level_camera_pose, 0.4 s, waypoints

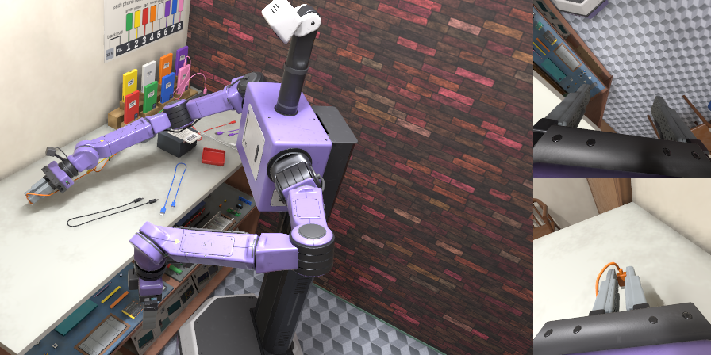R -531 1143 1259, -65 47 -60, -67 1 74, 15. L -96 1015 794, 0 100 0, 24 0 -97, 94. Base. Camera 1215, 11 59 80, 98 -18 0
R367786565435547440433501574015 L476754449500600500524500403094 B500500500

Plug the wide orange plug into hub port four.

R372785550438542434428500569000 L476754448500600500524500403094
